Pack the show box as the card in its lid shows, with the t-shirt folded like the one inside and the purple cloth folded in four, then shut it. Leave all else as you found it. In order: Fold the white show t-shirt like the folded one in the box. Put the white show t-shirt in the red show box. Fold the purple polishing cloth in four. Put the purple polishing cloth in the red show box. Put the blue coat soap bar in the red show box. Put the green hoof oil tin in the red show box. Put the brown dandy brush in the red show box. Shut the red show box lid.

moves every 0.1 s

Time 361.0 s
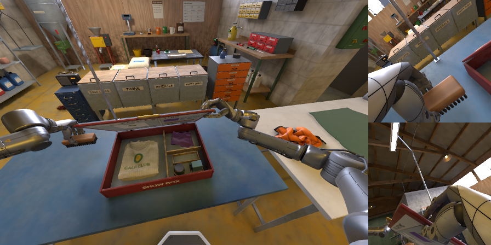C542 R525580364407514465464439571012t516537634i525565635m507564635r489543571e628585294 L366615354500600500517500401040t514479634i525423635m507423635r489423632e346546245 E500542

R496482523488505501500 L501498495500501500500t500471492
R496483524488505500500 L501499495500501500500t500471492
R496484524488505500500 L502498495500501500500t500471492
R496486525488505500500 L502498495500501500500t500471492
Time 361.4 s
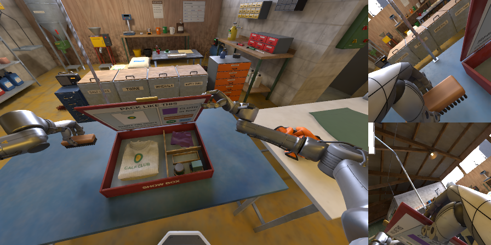C542 R523574374406508468468451581011t516538634i525565635m507564635r489543571e626580299 L366615353500600500516500401040t514479634i525423635m507423635r489423632e346544244 E500542

R496487525488505500500t501505498 L502498495500501500500t500471492
R496487525488505499500 L501499496t500471492
R496489526488505499500t501503499 L506499498500501500500t500471492
R496490527489505499500 L516499499499503500500t500471492
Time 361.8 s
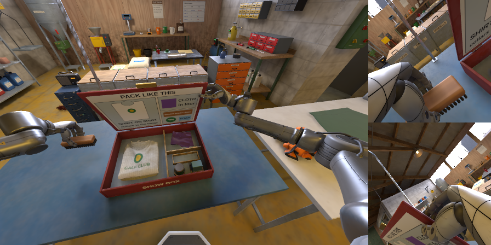C542 R521568386404503474474468591010t517539633i525565635m507564635r489543571e624575304 L367615352500600500514500401040t514479634i525423635m507423635r489423632e346542244 E500542

R496491526489504499500 L527500501499504500500t500471492
R497493524490504499500t500502500 L536501502499505500500t499471492
R497494521491504499500 L542502502498506499500t499471492
R497495519491504499500 L543502502498507499500t499471492
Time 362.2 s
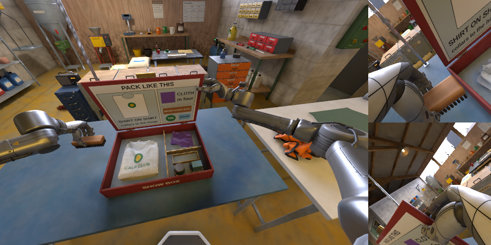C542 R519565397402500478479483596010t516538634i525565635m507564635r489543571e620569309 L381616352500600498508498400040t514479634i525423635m507423635r489423632e346550248 E500542

R498496516492504499500t500502500 L543501502498507500500t499471492
R499497512495503499500 L543501502498507500500t499471492r501506499
R499498506497502499500t500501500 L542501503499506500500t499471492
R500499502 L543502503499504499500t499471492
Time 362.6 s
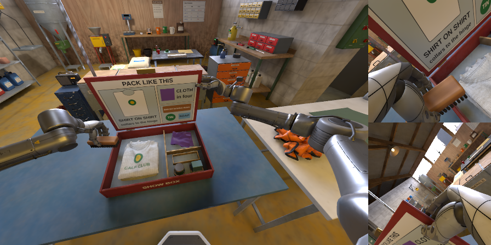C542 R518564403402500482482491598010t516538634i525565635m507564635r489543571e618565312 L398617354499600495498495400040t514479634i525423635m507423635r489423632e348560256 E500542

L542501503499502499500t499471492
L543501503499502500500t499471492
Rt500501499 L543502503t499471492
L543501503500502500500t499471492
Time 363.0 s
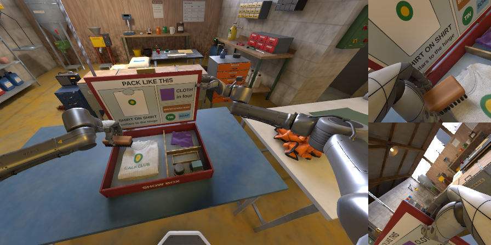C542 R518564403402500483483492598011t516537634i525565635m507564635r489543571e618565312 L416619355499600494495494400040t514479634i525423635m507423635r490423632e353571268 E500542

Rt500500499 L542501503t499471492
Rt500501500 L542501503500502500500t499471492
Rt500500501 L542501502t499471492
L542501502t499471492
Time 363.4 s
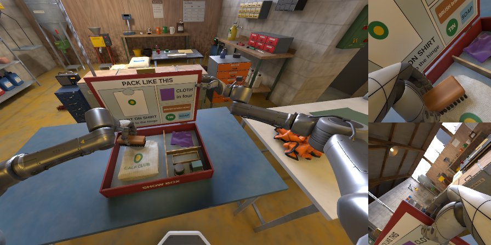C542 R518564403402500483483492598011t516537634i525565635m507564635r489543571e618565312 L433620357499600494493494400040t514479634i525423635m507423635r490423632e362581280 E500542

L542501500t499471492
L542501498501498499500t499471492e527517529
L542501496501496499500t499471492
L541501495501496500500t499471492
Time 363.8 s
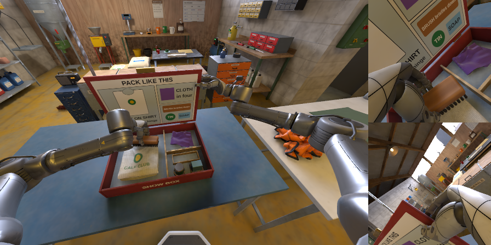C542 R518564403402500483483492598012t516537635i525565635m507564635r489543571e618565312 L449620356500600494495494400040t514479634i525423635m507423635r490423632e373588291 E500542

L541500493501496500500t499471492
L542501492502496500500t499471492
L542501491502496500500t499471492
L542502491501496500500t499471492
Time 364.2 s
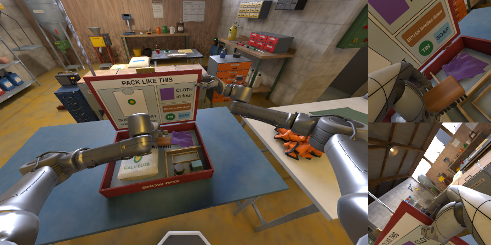C542 R518564403402500483483492598012t516537635i525565635m507564635r489543571e618565312 L468621354500600497502497400040t514479634i525423635m507423635r490423632e388595301 E500542

L542502492501496500500t499471492e540511521
L541502492501496500500t499471492e541509519
L542503492501495500500t499471492e544510517
L543506492501494500500t499471492e547512514
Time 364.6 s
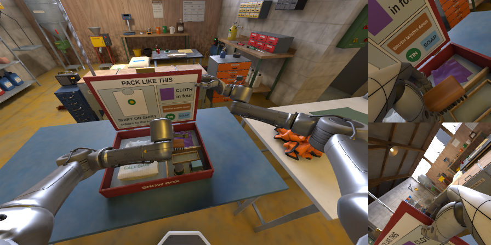C542 R518564403402500483483492598012t516537635i525565635m507564635r489543571e618565312 L483622351500600498507498400040t514479634i525423635m507423635r490423632e406600309 E500542

L541509493502493500500t499471492e545511511
L536513494502494500500t499471492
L528516496501495500500t499471492
L516518498t499471492
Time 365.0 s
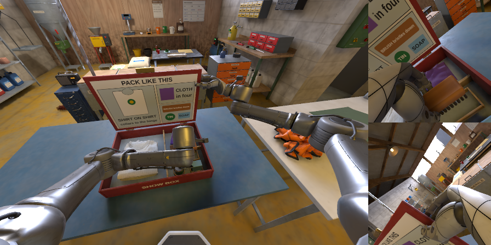C542 R518563403402500483483492598012t516537635i525565635m507564635r489543571e617565312 L501628349499600500517500402040t514479634i525423635m507423635r490423632e422605311 E500542

L507515498t499471492
Lt499471492
L499501499t499471492m500508498
Lt499471492
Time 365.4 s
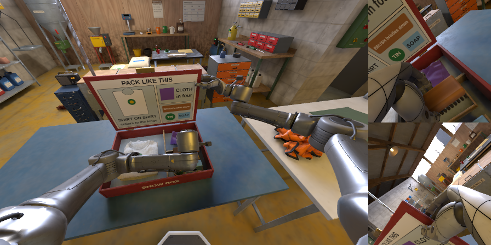C542 R518563403402500483483492598011t516537635i525565635m507564635r489543571e617565312 L503632348500600500518500402040t514479634i525423635m507423635r490423632e424607310 E500542

Lt499471492
Lt499471492
Lt499471492
R497499499 L498499500t499471492
Lt499471492
Lt499471492
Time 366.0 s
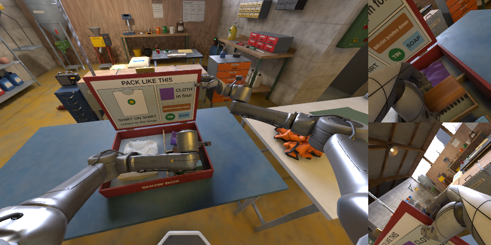C542 R517564403402500483483492598012t516537635i525565635m507564635r489543571e617565312 L503632349500600500518500402040t514479634i525423635m507423635r490423632e423606310 E500542

Rt500500499 Lt499471492
Lt499471492
Lt499471492r499506498e498496503
Lt499471492e494484511
Lt499471492e490471519
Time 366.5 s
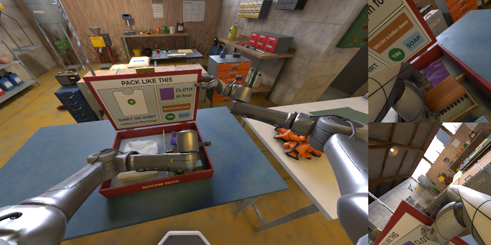C542 R517563403402500483483492598012t516536634i525565635m507564635r489543571e617565312 L503632349500600500518500402040t514479634i525423635m507423635r489424631e422604312 E500542

L499498499t499471492r500505499e489463522
Lt499471492e491461522
Lt499471492e494467517
Lt499471492
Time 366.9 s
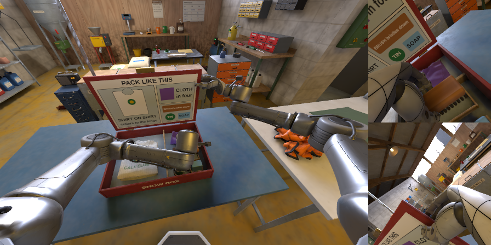C542 R517564403402500483483492598012t516536634i525565635m507564635r489543571e617565312 L503632349500600500518500402040t514479634i525423635m507423635r489423632e419589320 E500542

Lt499471492
Lt499471492
Lt499471492
Lt499471492
L499500499t499471492
L498502499t499471492
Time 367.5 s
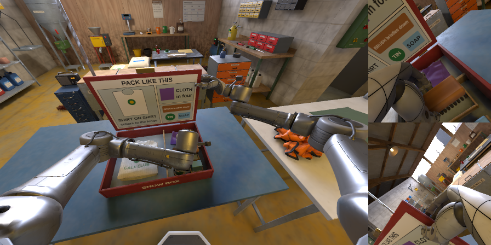C542 R517564403402500483483492598012t516536634i525565635m507564635r489543571e617565312 L503632349500600500518500402040t514479634i525423635m507423635r489423632e419589321 E500542

L498505499t499471492
L498507499500501500500t499471492m499508498
L498508498t499471492
L497509498t499471492e497501499
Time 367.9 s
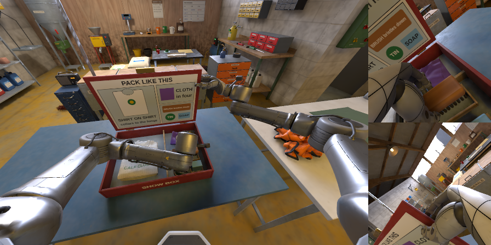C542 R517564403402500483483492598012t516536634i525565635m507564635r489543571e617565312 L502635349499600499517500401040t514479634i525423635m507423635r489423632e418590320 E500542

L498509499t499471492
L499509499t499471492
L499508499t499471492
L499509499t499471492
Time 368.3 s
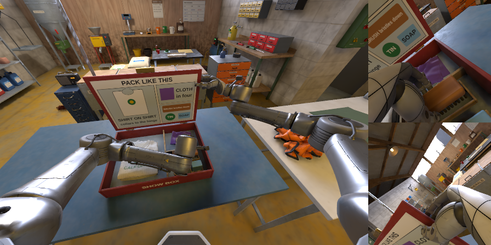C542 R517564403402500483483492598012t516536634i525565635m507564635r489543571e617565312 L502639348499600499517500401040t514479634i525423635m506423635r489423632e417591319 E500542

L499509499t499471492
L499509499t499471492
L499508499t499471492
L499507499t499471492
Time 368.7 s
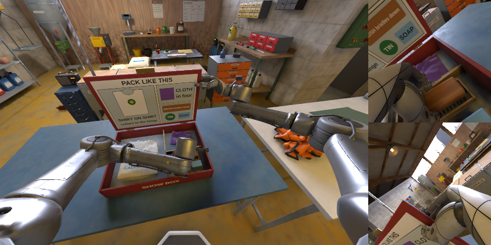C542 R517563403402500483483491598012t516536634i525565635m507564635r489543571e617565312 L502642349499600500517500401039t514479634i525423635m506423635r489424631e417593319 E500542

L499508499t499471492
Lt499471492
Lt498471492
Lt498471492i499515497
Lt498470492m500507498
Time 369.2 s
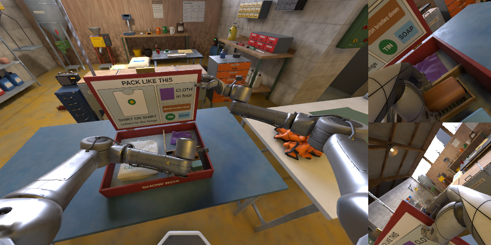C542 R517564403402500483483492598012t516536634i525565635m507564635r489543571e617565312 L502643349500600500517500401039t514479634i525424635m506423635r489424631e418593319 E500542

L499504499t498470492
R499499499 L499501499t498470492
L500499499t498471492
L501498499500500499500t498471492
L501498499501500498500t498470492
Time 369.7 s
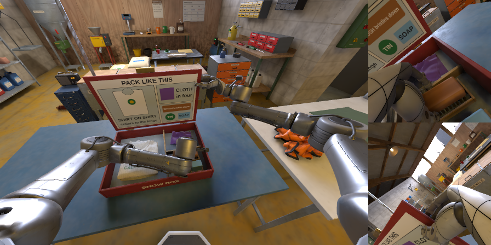C542 R517564403402500483483492598012t516536634i525565635m507564635r489543571e617565312 L502643349500600499517499401040t514479634i525423636m506423635r489424632e418593318 E500542

L500499499501500497500t498471492r501505499
L499500498501500497500t498471492
L499502499501500496500t498471492
L498503499501500496500t498471492i498515496r500505499e493500498
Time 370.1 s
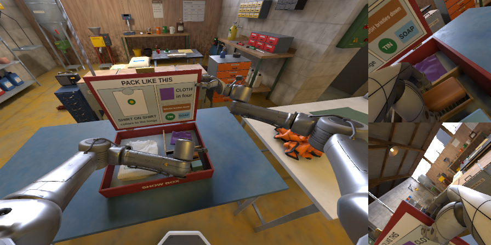C542 R517563403402500483483492598012t516536634i525565635m507564635r489543571e617565312 L503643349505600501517500401040t514479634i525423636m506423635r490423632e416594317 E500542

L498503499500500497500t498471492
L499501499500500498500t498471492
Lt498471492
Lt498471492
Lt498471492
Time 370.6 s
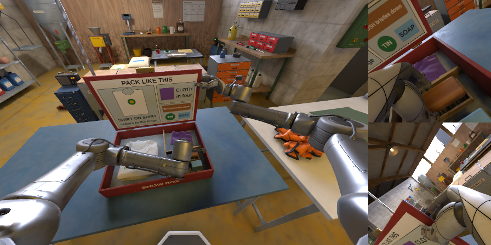C542 R517563403402500483483492598012t516536634i525565635m507564635r489543571e617565312 L502644349508600501517500401040t514479634i524423635m506423635r489423632e414594316 E500542

L499500499t498471492
Lt498485497i500508498m500504499r500503499
L499500499t500499500i500501500m500501500r500501500
Lt500501500i500499500m500499500r500499500
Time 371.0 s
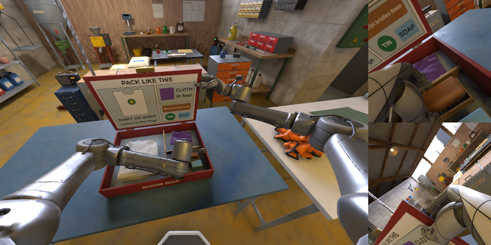C542 R517563403402500483483492598012t516536634i525565635m507564635r489543571e617565312 L502644349508600501517500401041t514480634i525423635m506423635r489423632e414594316 E500542

hold
Lt500499500i500499500m500499500r500498500
Lt500500499i500499500m500498500r500498500
Lt499504500i500495500m500495500r500495500
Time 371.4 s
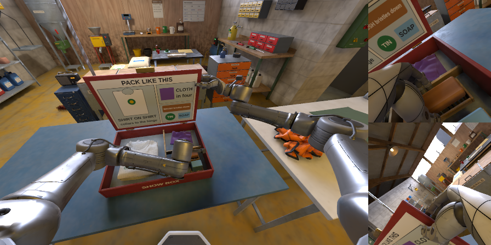C542 R517563403402500483483492598012t516536634i525565635m507564635r489543571e617565312 L502644349508600501517500401045t513482634i525421636m506421636r489421632e414594316 E500542

Lt499507500i500492500m500492500r500491500
Lt499504500m500492500
Lt500501500m500492500
Lt500498500m500493500r499498500
Lm500493501
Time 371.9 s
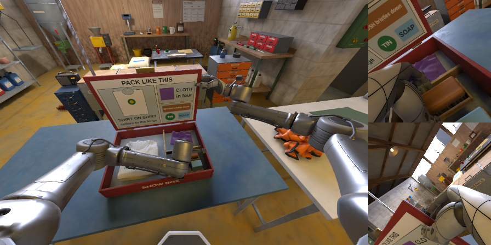C542 R517563403402500483483492598012t516536634i525565635m507564635r489543571e617565312 L502644348508600501517500401054t513485634i525414636m506416634r489414632e414594317 E500542

Li500499500m500493501
Li500498500m500492501r500498499
hold
Lm500491502
L499496501i501499500r500499500
L499488501r500500501
L499480501500500501500m500492501
